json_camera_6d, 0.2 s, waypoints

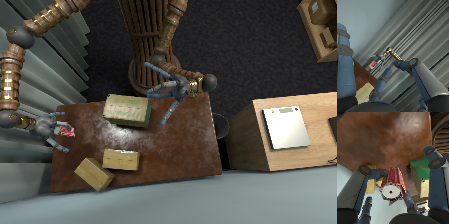R -599 112 1020, 33 28 90, 89 -41 -20, 42, tips 0 -32 178, 115 0 177, 0 30 177, -116 0 177. L -76 -80 776, -95 21 -24, 17 -32 -93, 15, tips 0 17 179, 143 0 160, 0 -17 178, -146 0 157. Camera 1267, 0 -28 -96
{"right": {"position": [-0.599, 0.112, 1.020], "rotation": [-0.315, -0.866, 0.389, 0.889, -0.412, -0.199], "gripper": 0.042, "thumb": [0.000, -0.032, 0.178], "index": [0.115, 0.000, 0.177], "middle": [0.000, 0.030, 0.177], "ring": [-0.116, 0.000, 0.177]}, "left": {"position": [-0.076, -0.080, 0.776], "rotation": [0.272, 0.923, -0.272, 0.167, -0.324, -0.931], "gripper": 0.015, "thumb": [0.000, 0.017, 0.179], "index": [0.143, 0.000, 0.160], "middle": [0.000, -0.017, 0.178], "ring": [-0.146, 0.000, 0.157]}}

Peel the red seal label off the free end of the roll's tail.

{"right": {"position": [-0.576, 0.100, 1.012], "rotation": [-0.218, -0.882, 0.417, 0.856, -0.378, -0.352], "gripper": 0.028, "thumb": [0.000, -0.012, 0.168], "index": [0.116, 0.000, 0.176], "middle": [0.000, 0.003, 0.162], "ring": [-0.115, 0.000, 0.177]}, "left": {"position": [-0.097, -0.095, 0.782], "rotation": [0.118, 0.953, -0.279, 0.180, -0.297, -0.938], "gripper": 0.015, "thumb": [0.000, 0.018, 0.179], "index": [0.146, 0.000, 0.158], "middle": [0.000, -0.017, 0.178], "ring": [-0.147, 0.000, 0.157]}}
